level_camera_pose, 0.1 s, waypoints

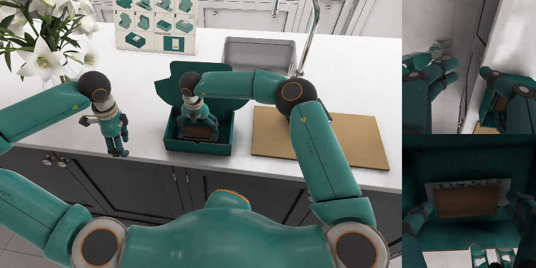R -48 764 602, 3 100 8, 99 -1 -14, 108, tips 0 -63 145, 12 62 147, -12 62 147. L -263 647 457, 1 100 0, 2 0 100, 30, tips 0 24 145, 12 -22 146, -12 -23 146. Base. Camera 824, -4 80 60, 100 5 0
R488691400503600508599499486108t500500500i500500500m500500500 L434662364501600500502500600030t500500500i500500500m500500500 B500500500

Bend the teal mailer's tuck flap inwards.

R488685400503600508599499486103t500506500i500496500m500496500 L434662364500600500501500600030m500500501
